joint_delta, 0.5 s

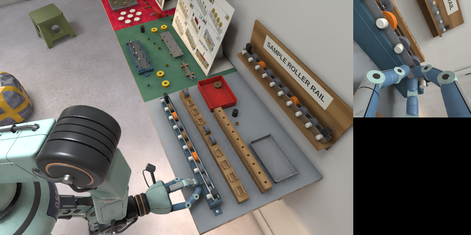R joints 30 57 130 -29 -95 57, 481 -172 64, 99 -2 -16, 7 -86 50, 8, tips 0 -13 147, 9 5 145, -11 7 147. Torso joints 272. Base. Camera 363 -402 778, 19 55 -81, 92 -39 -5

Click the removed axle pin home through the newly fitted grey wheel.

R494498489507511507492t500502499i499500500m503498499 B500500500
